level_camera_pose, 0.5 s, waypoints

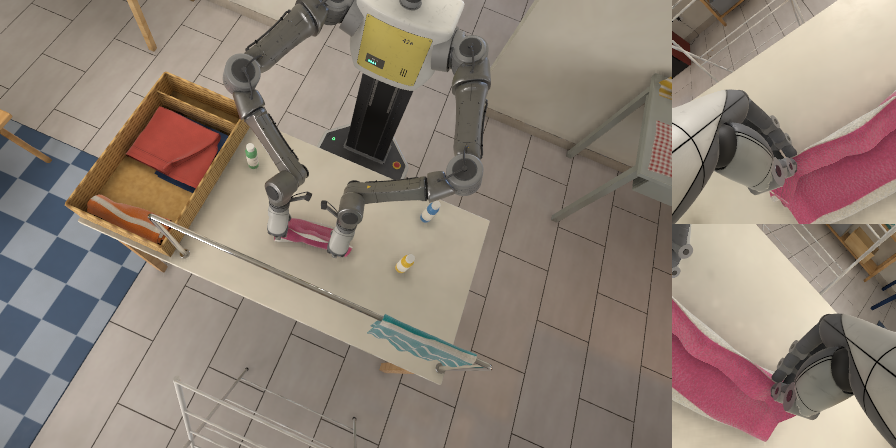R -46 1327 475, 6 95 31, -18 31 -93, 0, tips 18 46 132, 23 63 135, 7 64 135, -11 56 131. L 133 1330 420, 8 95 30, 25 -31 92, 0, tips 18 -47 132, 24 -63 135, 6 -62 136, -11 -57 131. Base. Camera 2218, 10 93 34, 99 -10 0
R489832369506595531482531407000t500500500i500500500m500500500r500500500 L533832355508595530525469592000t500500500i500500500m500500500r500500500 B500500500

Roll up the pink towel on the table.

R488833365507594535481535408000t502524488i498481492m499489495 L532834350509594534524465590000t502476488i498518493m500509495
